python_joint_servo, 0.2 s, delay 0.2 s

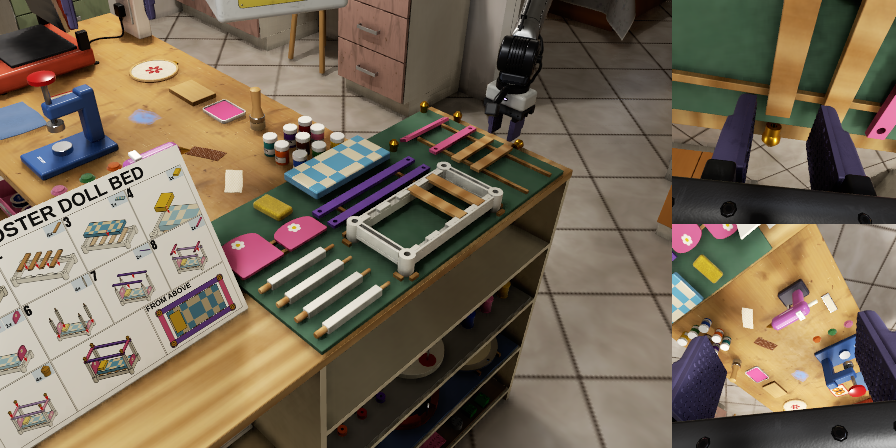R joints 108 59 -79 95 103 -115 40, 489 -373 475, 0 0 -100, 0 -100 0, 94. L joints 78 73 -107 114 74 -66 -21, 404 398 82, 0 0 -100, -91 -41 0, 39. Torso joints 412. Base. Camera 1442 -395 817, -73 28 -63, 35 94 1
right.servo_j([1.886, 1.025, -1.377, 1.665, 1.795, -2.011, 0.705])
right.gripper.move(0.094)
left.servo_j([1.369, 1.274, -1.863, 1.990, 1.299, -1.158, -0.371])
left.gripper.move(0.039)
torso.move(0.412)
base.move(0.000, 0.000, 0.000)

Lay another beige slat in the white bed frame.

left.servo_j([1.296, 1.234, -1.880, 1.930, 1.253, -1.080, -0.361])
